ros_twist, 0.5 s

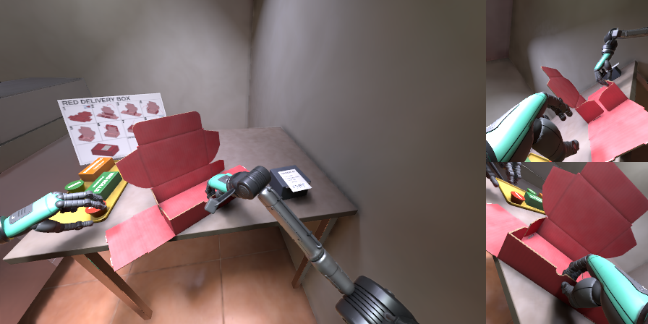R 535 -7 874, 17 11 -98, 82 53 20, 0, tips 19 53 120, 26 63 125, 7 63 124, -10 43 56, -22 42 51. L 509 327 906, 41 -57 -71, -41 58 -70, 43, tips 14 -17 124, 24 -75 127, 6 -75 125, -10 -39 64, -21 -39 59. Base. Head -10 26. Camera 157 -16 1286, 81 -16 -56, -18 -98 3

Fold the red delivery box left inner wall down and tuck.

right_twist: {linear: {x: 0.000, y: 0.000, z: 0.000}, angular: {x: 0.00, y: 0.00, z: 0.00}}
right_gripper: {position: 0.000}
right_thumb: {thumb_x: 0.000, thumb_y: 0.000, thumb_z: 0.000}
right_index: {index_x: 0.000, index_y: 0.000, index_z: 0.000}
right_middle: {middle_x: 0.000, middle_y: 0.000, middle_z: 0.000}
right_ring: {ring_x: 0.000, ring_y: 0.000, ring_z: 0.000}
right_little: {little_x: 0.000, little_y: 0.000, little_z: 0.000}
left_twist: {linear: {x: -0.159, y: 0.003, z: -0.054}, angular: {x: -0.06, y: -0.05, z: -0.05}}
left_gripper: {position: 0.044}
left_thumb: {thumb_x: 0.002, thumb_y: -0.001, thumb_z: 0.000}
left_index: {index_x: 0.000, index_y: 0.003, index_z: 0.000}
left_middle: {middle_x: 0.000, middle_y: 0.000, middle_z: 0.000}
left_ring: {ring_x: 0.000, ring_y: -0.002, ring_z: 0.001}
left_little: {little_x: -0.001, little_y: 0.000, little_z: 0.002}
cmd_vel: {linear: {x: 0.000, y: 0.000}, angular: {z: 0.000}}
head: {pan: 0.00, tilt: 0.00}
